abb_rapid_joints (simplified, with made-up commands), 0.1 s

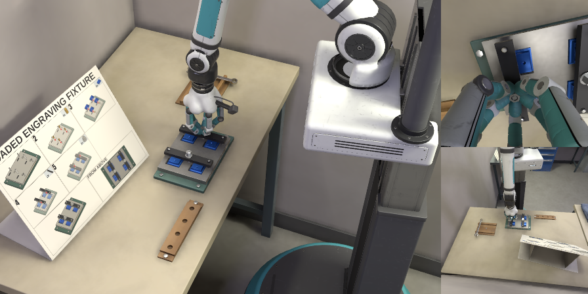R joints 10 46 123 0 10 -24, 451 -71 65, 0 0 -100, 97 22 0, 9, tips 0 -13 145, 12 -4 145, 8 9 145, -7 11 145, -13 -4 145. Torso joints 874. Base. Camera 157 1304 1364, 12 -70 -70, -98 -18 1
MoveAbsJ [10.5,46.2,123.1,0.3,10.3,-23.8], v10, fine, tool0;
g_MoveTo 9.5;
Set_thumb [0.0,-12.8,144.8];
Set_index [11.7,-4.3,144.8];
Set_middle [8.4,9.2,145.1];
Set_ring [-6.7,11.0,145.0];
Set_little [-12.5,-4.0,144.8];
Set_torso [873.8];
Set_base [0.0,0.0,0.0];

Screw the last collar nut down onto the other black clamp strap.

MoveAbsJ [10.5,46.0,123.4,-0.2,9.8,2.2], v20, fine, tool0;
g_MoveTo 0.0;
Set_thumb [0.0,-7.8,141.9];
Set_index [3.0,-0.7,140.1];
Set_middle [1.4,2.7,140.1];
Set_ring [-2.8,2.5,140.1];
Set_little [-3.5,-1.7,139.9];
Set_base [0.0,0.1,0.0];
